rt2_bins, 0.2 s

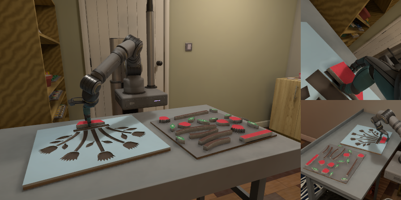R 358 -292 28, 0 0 -100, -100 -10 0, 42, tips 13 12 105, 18 67 105, 4 68 105. Base. Camera 1215 -286 329, -92 31 -24, 33 94 -2

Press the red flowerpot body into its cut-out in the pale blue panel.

0 132 128 131 128 128 132 132 128 128 128 128 128 128 128 128 128 128 128 128
